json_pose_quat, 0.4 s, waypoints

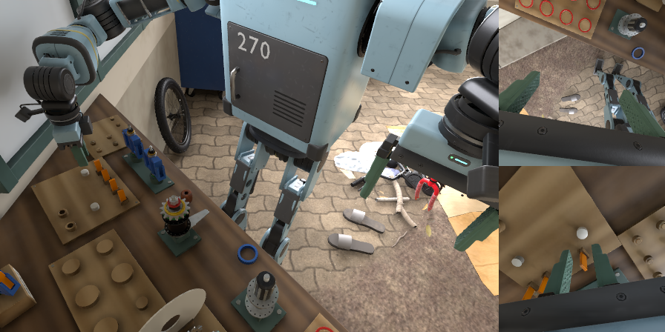R 433 -314 892, 0 1 -100, -53 -85 0, 28. L 307 380 1149, 0 0 -100, 0 -100 0, 110. Base. Camera 626 336 1427, -60 -40 -69, -62 78 8
{"right": {"position": [0.433, -0.314, 0.892], "rotation": [0.002, -0.961, 0.275, 0.003], "gripper": 0.028}, "left": {"position": [0.307, 0.380, 1.149], "rotation": [0.000, 1.000, 0.001, 0.000], "gripper": 0.110}, "base": [0.000, 0.000, 0.000]}

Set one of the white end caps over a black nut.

{"right": {"position": [0.441, -0.324, 0.865], "rotation": [0.002, -0.970, 0.245, -0.001]}}
